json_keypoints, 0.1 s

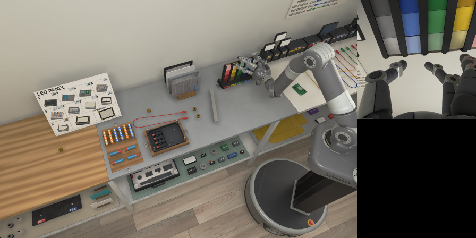R 610 -430 218, 70 -71 4, 70 70 14, 45, tips 0 -36 176, 30 109 168, 0 32 179, -30 110 168. Base. Camera 571 852 1334, 22 -50 -84, -92 -40 0
{"arm": {"points": [525.0, -345.2, 212.3, 587.1, -452.8, 212.9, 632.0, -407.5, 222.1], "thumb": [0.0, -36.3, 176.2], "index": [30.3, 109.4, 167.8], "middle": [0.0, 31.5, 178.6], "ring": [-30.3, 109.9, 168.4]}, "base": [0.0, 0.0, 0.000]}

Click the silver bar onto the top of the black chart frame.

{"arm": {"points": [510.9, -323.5, 238.0, 567.9, -435.3, 228.9, 621.8, -383.0, 240.4], "thumb": [0.0, -40.9, 176.2], "index": [30.3, 119.5, 161.0], "middle": [0.0, 38.4, 178.5], "ring": [-30.3, 121.8, 159.7]}}
